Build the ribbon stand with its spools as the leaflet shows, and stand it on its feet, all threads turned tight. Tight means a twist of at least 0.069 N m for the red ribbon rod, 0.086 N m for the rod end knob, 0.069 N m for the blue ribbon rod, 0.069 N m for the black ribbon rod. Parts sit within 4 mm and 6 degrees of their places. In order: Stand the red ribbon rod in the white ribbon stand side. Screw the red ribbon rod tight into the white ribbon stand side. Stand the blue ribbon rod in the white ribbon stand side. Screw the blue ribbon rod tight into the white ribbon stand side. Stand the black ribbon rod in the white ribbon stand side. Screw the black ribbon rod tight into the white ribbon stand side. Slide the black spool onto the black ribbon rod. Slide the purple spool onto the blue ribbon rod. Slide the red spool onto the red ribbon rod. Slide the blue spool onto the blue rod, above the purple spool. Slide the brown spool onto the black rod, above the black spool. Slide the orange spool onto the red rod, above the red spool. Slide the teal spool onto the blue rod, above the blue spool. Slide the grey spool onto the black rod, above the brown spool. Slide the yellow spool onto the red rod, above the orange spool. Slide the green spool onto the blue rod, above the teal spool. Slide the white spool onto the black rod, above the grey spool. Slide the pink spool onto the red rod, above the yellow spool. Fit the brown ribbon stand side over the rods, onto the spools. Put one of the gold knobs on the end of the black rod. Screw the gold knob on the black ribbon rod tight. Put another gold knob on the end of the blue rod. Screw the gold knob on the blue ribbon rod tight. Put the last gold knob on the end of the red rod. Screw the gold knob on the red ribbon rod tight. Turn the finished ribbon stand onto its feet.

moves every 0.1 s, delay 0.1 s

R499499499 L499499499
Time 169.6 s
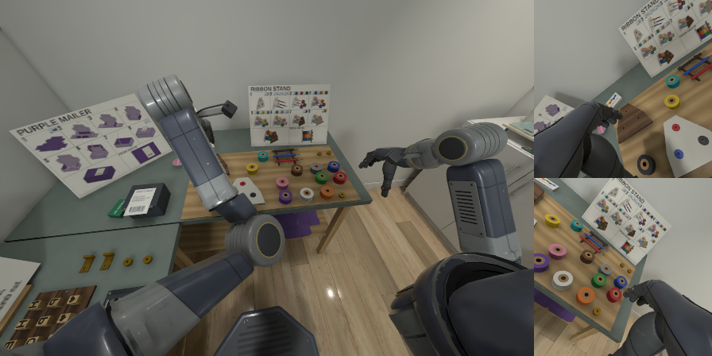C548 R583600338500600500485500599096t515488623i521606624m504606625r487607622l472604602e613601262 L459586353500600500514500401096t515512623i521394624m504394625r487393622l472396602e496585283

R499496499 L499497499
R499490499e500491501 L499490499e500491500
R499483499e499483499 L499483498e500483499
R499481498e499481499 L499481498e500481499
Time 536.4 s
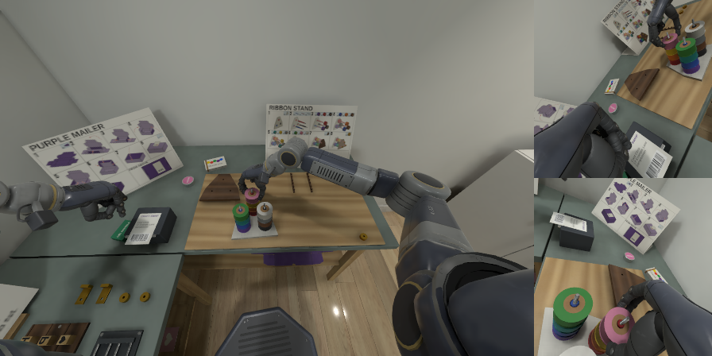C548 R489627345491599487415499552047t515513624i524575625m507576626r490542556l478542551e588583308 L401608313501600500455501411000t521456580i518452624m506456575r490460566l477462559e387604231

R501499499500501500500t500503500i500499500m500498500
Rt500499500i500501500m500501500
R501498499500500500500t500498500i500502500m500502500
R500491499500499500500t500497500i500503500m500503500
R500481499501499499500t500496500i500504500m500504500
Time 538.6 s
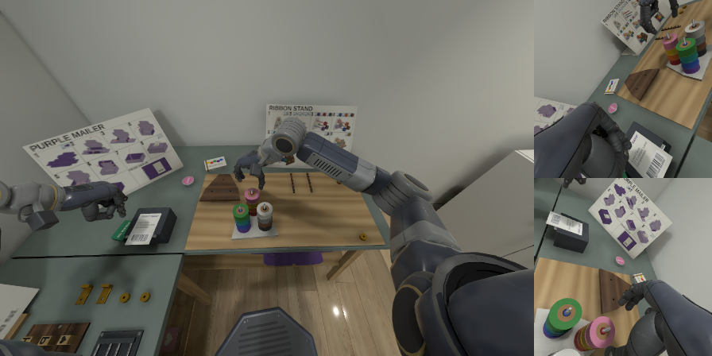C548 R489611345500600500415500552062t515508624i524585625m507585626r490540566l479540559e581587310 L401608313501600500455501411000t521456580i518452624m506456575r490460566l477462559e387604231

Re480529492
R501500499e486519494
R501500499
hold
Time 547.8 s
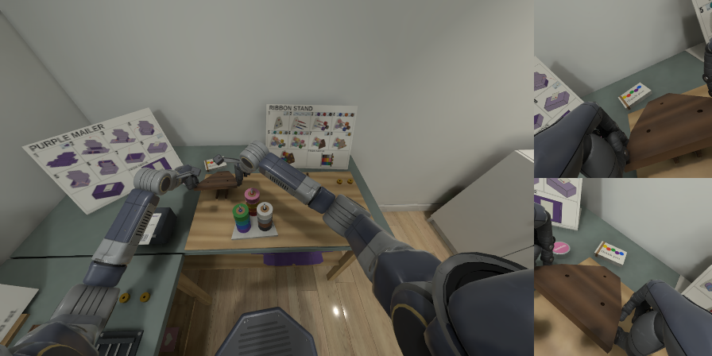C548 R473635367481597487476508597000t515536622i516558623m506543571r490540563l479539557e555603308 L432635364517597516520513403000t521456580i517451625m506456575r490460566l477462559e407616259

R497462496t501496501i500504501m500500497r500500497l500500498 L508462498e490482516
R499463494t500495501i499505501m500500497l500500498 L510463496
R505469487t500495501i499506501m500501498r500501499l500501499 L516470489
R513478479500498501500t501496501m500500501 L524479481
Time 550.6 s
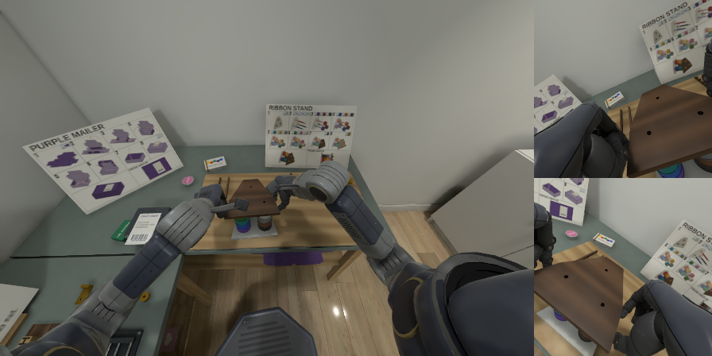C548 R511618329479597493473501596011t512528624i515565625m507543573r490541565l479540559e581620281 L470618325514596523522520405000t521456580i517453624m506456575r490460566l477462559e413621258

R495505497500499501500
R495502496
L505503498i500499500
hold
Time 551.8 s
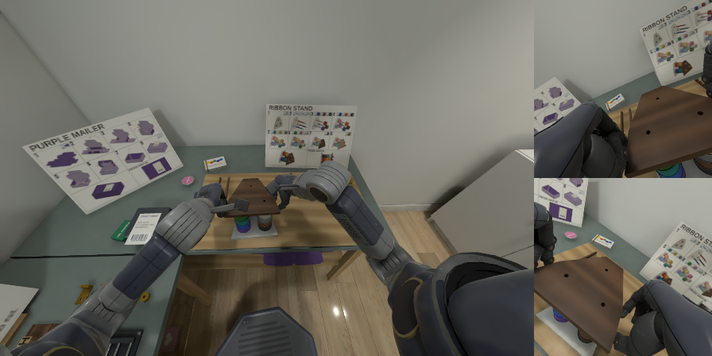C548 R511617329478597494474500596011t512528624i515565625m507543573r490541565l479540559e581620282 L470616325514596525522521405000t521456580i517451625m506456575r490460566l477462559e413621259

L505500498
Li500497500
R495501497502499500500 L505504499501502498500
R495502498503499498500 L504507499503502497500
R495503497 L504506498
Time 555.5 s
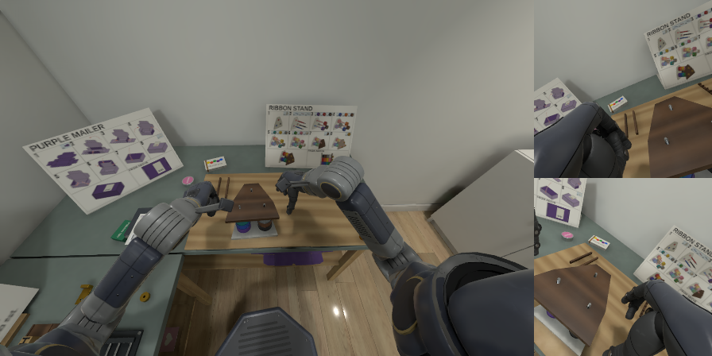C548 R516613329480598496473498596074t515498625i520596627m505577622r490540566l479539560e584618282 L465614325518595527521523405000t521456580i517452624m506456575r490460566l477462559e409621253

Rm501518500
Rm501507499
R502500500t500504501i500496500m500497499 L500499499501501500500
R510504507500500499500t500511501i500488500m500488500 L502499500502506500500
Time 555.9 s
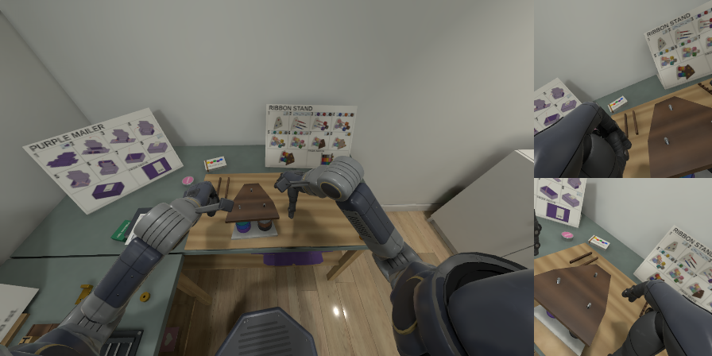C548 R516613329480598496473498596096t515488623i524604625m506605625r490540566l479539560e584618282 L465614325518595527521523405000t521456580i517452624m506456575r490460566l477462559e409621253

R521508516501500498500t500513501i500489500 L504500502504513501500
R533513525501499497500t500512500m500487500e513501484 L506500504507521501500e488499476
R542517532501499497500t499511500i500492499m500488500e515499483 L509500505509527501500e483495473
R546518535501499497500t499512500i500488500m500488500 L510500506510530501500e478488478
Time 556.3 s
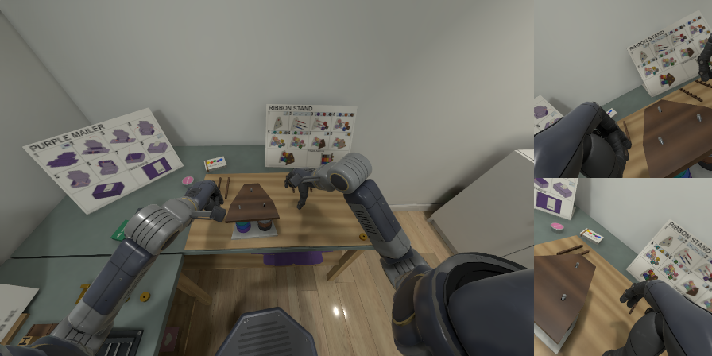C548 R525617336483598496472499596075t516502625i523592625m506592625r490540566l479539560e588619277 L467614326522593528502529404000t521456580i517452624m506456575r490460566l477462559e406621247

R546518536501499496500t500513500i500488500m500488500 L510500507511532500500e473481486
R546518536501500496500t500511500i500488500m500488500 L509500507511532499500
R545518535502500496500t500509500i500495500m500495500 L508500507510530498500
R543517533502500496500t500502500i500495500m500496500 L508500507509529497500
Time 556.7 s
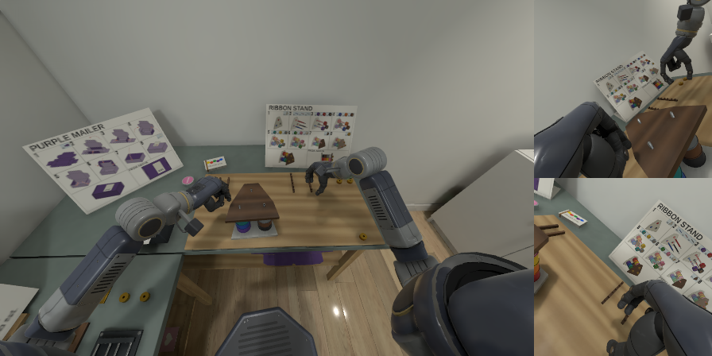C548 R546625352488599497471500596047t515516625i523578625m506577625r490540566l479539560e593617273 L472614329535589529459542419000t521456580i517452624m506456575r490460566l477462559e395613241

R541516531501500496500t500503500i500497500 L508499508508528496500e494488516
R542517532501499497500i500498500m500498500 L508499509508528494500
R545518534502499497500t501507498i500496499m500496499r500500498l500501498 L510500508509530493500
R545518535502500496500t500502500i500499500m500499500r500500501l500501500e508485515 L510500508509532492500
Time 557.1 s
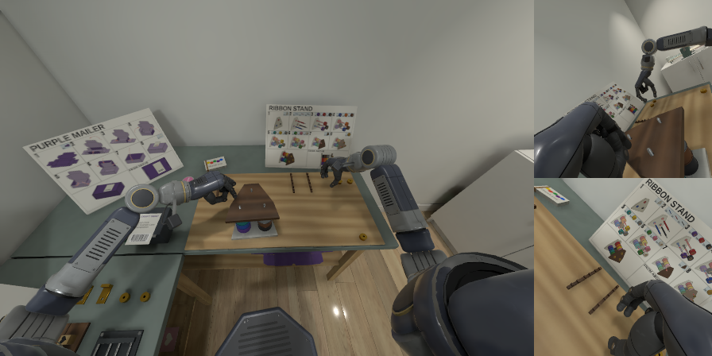C548 R565633367493600498470500595038t515520625i523573625m506573625r490540566l479539560e596614276 L476614333551584521433554448000t521456580i517452624m506456575r490460566l477462559e392608248

R544517534502500496500t500499500r500500501e507482519 L510499509508532492500
R537515528502499496500m500502501 L510501509507531492500
R525510520 L510505508506529492500
R513505511 L507510505505521494500
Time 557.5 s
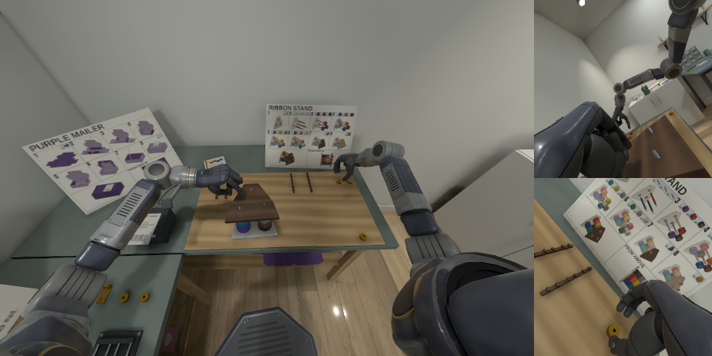C548 R585642382499600499468500595036t515521624i523572625m506572625r490540566l478540559e599607282 L481614336568574499426567495000t521456580i517452624m506456575r490460566l477462559e401607265

R504500503501500499500 L503515501503510497500
L500514499501503499500e505499505
hold
hold
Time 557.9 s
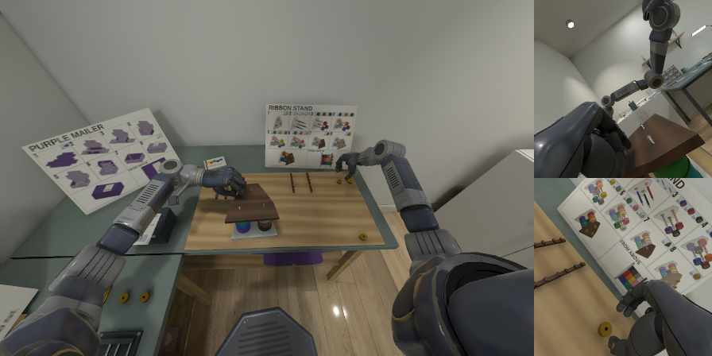C548 R588643385500600500468500595036t515521624i523572625m506573626r490540566l478540559e599605284 L483620337570571491430571508000t521456580i517452624m506456575r490460566l477462559e407606274

L499500499
hold
hold
hold
R498499498 L498499498
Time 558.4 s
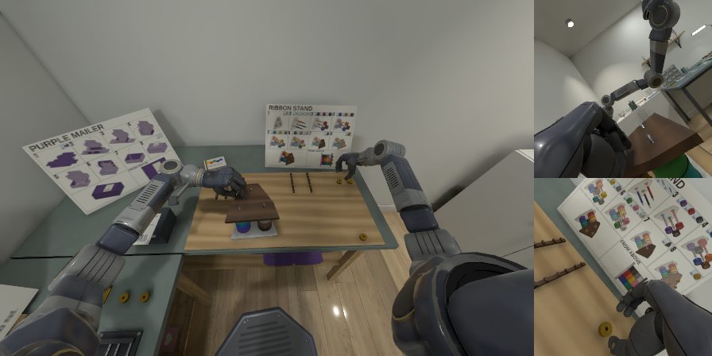C548 R588643385500600500468500595036t515521624i523572625m506573626r490540566l478540559e598605284 L483620337570571492430571508000t521456580i517452624m506456575r490460566l477462559e407606274

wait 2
L499500499
hold
R499502499
R499512500
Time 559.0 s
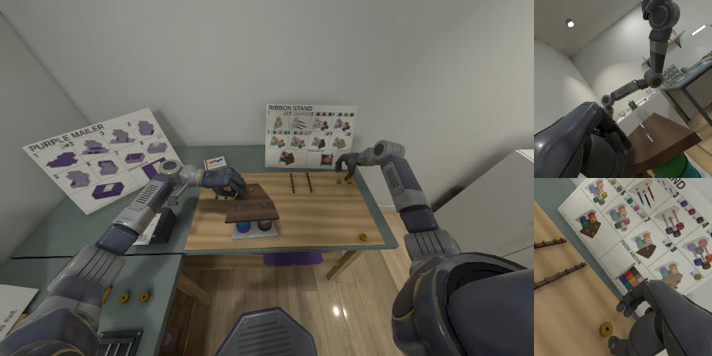C548 R587643384500600500469500595036t515521624i523572625m506573626r490540566l478540559e598605284 L482620337570571492430571508000t521456580i517452624m506456575r490460566l477462559e407606274

R499522500
R499524499
R499520499
R499511499
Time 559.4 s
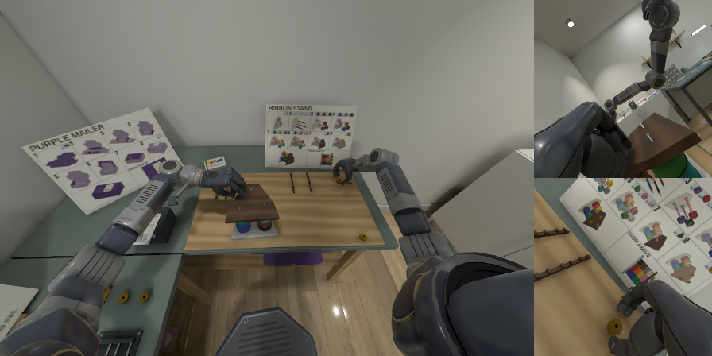C548 R587652384500600500468500595036t515521624i523572625m506573626r490540566l478540559e596608283 L482620337570571492430571508000t521456580i517452624m506456575r490460566l477462559e407606274

hold
hold
Rt500501500m500499500
R500499499500501500500t500505500i500495500m500494500
hold
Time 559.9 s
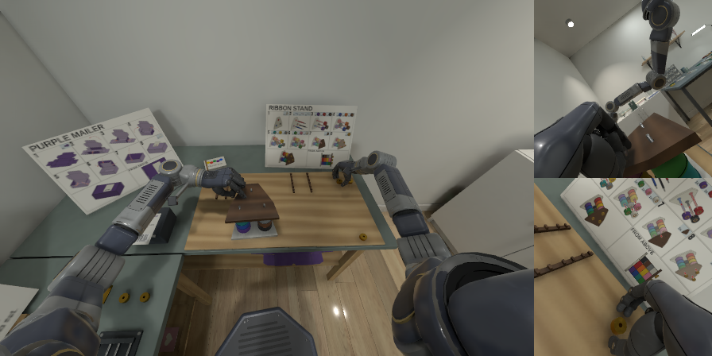C548 R587654385500600500469500595036t515521624i523572625m506572626r490540566l478540559e595609283 L482620337570571492430571508000t521456580i517452624m506456575r490460566l477462559e407606274

Rt500505500i500495500m500494500
Rt500504500i500495500m500494500
Rt500504500i500495500m500494500
Rt500504500i500495500m500494500
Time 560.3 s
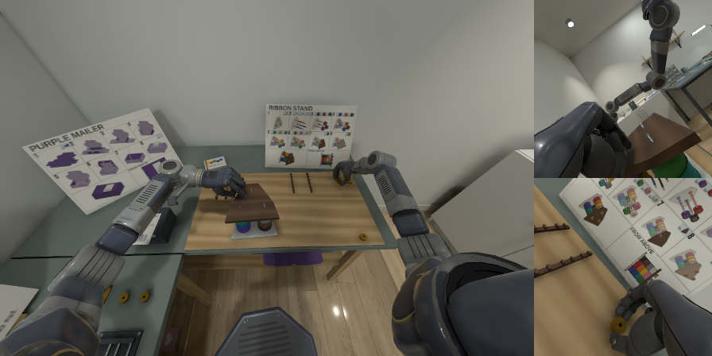C548 R587654385500600500469500595023t515527624i524565625m506564626r490540566l478540559e595609283 L482620337570571492430571508000t521456580i517452624m506456575r490460566l477462559e407606274

Rt500499500i500495500m500497500
Ri500495500m500499499
Rt500504499i500499499m500497498
R499497498t501510498i500499499m500496498r500500498l501500499
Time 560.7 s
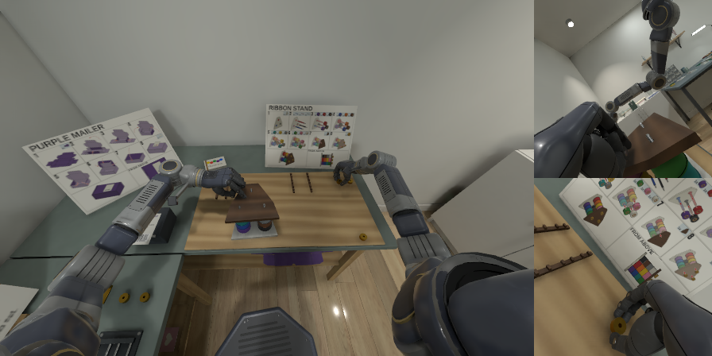C548 R587654385500600500469500595020t515526625i524560626m506561626r490540566l478540559e595609283 L482620337570571492430571508000t521456580i517452624m506456575r490460566l477462559e407606274

R499486498500499500500t501512498m500496499r500500497l501500497
R495474496500497500500t501510498i499497499
R481468488500487500500t500508498m500495498r500500497e508492501
R466469478500476500500m500494498r500500497l500500498e507494499
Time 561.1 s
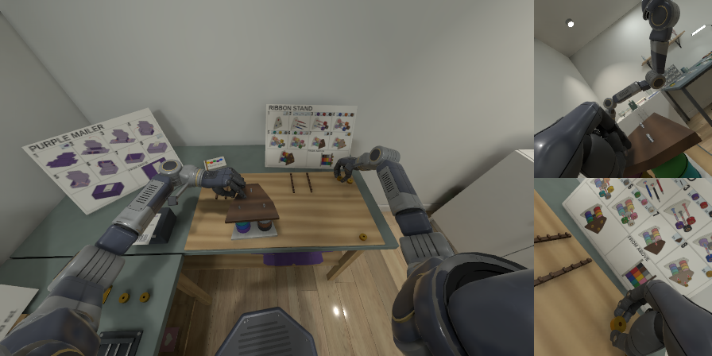C548 R586649384500600500467500595018t516530624i524562625m506562626r490540564l479540557e596608283 L482620337570571492430571508000t521456580i517452624m506456575r490460566l477462559e407606274

R456474471500469500500t500508498i499495499l500500498e503497500
R451478468500465500500t500510498r500500497l500500498e500497503
R450481467499464500500t500511497m500494497l501501498e498496507
R450481467499464500500i499495498m500493497r500501497l501501498e496495511
